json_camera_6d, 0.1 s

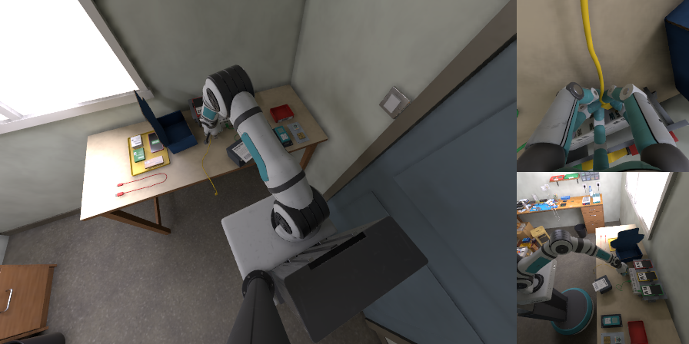R -272 -250 1048, -17 3 99, -32 -95 -3, 16, tips 0 -14 144, 10 -4 141, 14 9 144, -15 8 144, -9 -4 141. Base. Camera 1692, 0 -46 -89
{"arm": {"position": [-0.272, -0.250, 1.048], "rotation": [-0.933, 0.319, -0.167, -0.319, -0.947, -0.027], "gripper": 0.016, "thumb": [0.000, -0.014, 0.144], "index": [0.010, -0.004, 0.141], "middle": [0.014, 0.009, 0.144], "ring": [-0.015, 0.008, 0.144], "little": [-0.009, -0.004, 0.141]}, "base": [0.000, 0.000, 0.000]}

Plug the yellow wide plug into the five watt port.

{"arm": {"position": [-0.271, -0.247, 1.047], "rotation": [-0.934, 0.317, -0.166, -0.319, -0.948, -0.020], "gripper": 0.048, "thumb": [0.000, -0.034, 0.147], "index": [0.031, -0.010, 0.147], "middle": [0.021, 0.025, 0.147], "ring": [-0.022, 0.025, 0.147], "little": [-0.031, -0.010, 0.147]}, "base": [0.000, 0.000, 0.000]}
